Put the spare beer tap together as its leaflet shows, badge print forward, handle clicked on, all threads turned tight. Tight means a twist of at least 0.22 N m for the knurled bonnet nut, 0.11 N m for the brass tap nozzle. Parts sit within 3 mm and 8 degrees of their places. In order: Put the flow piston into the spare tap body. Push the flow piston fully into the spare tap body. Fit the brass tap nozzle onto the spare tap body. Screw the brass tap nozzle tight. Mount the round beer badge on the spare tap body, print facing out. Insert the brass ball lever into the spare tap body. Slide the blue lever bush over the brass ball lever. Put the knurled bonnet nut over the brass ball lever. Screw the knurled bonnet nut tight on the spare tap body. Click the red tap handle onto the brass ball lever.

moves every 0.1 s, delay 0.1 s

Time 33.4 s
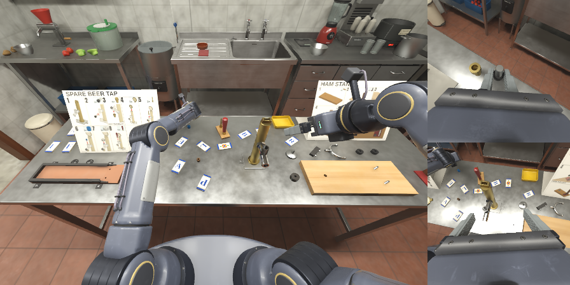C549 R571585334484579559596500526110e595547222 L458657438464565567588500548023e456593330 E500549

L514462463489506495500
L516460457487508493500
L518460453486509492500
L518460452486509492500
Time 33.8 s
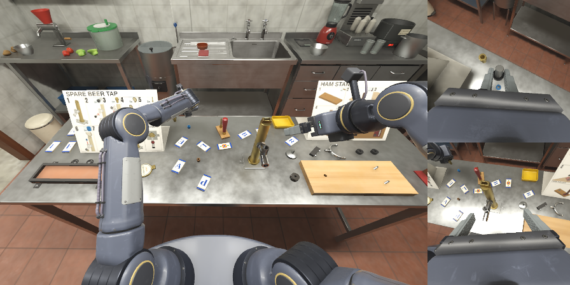C549 R571585334483579559596500527110e595547222 L464641423476577559592499539023e447575322 E500549

L519459451485509492500
L518459451485509493500
L518460452485509493500e484482480
Re503501501 L518460452486509492500e486486482
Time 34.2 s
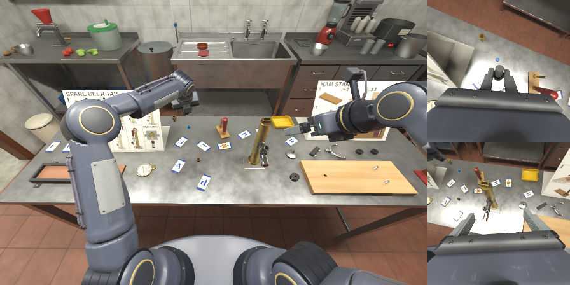C549 R571585334483579559596500527110e595547222 L472624403492589544596496527023e438562311 E500549

L518461451485509492500e489487483
L521466450485509492500e494489486
L526472449485509492500e496491488
L531483447486509492500e498493492
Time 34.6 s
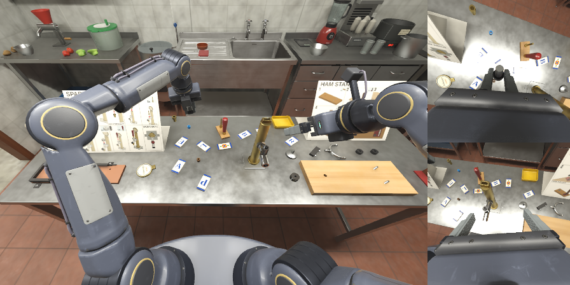C549 R571585334484579559596500526110e595547223 L481609383507597525598489516023e434555303 E500549

L536492446486509493500
L539497445485509492500
L541498445485509492500
L540499446486509490500
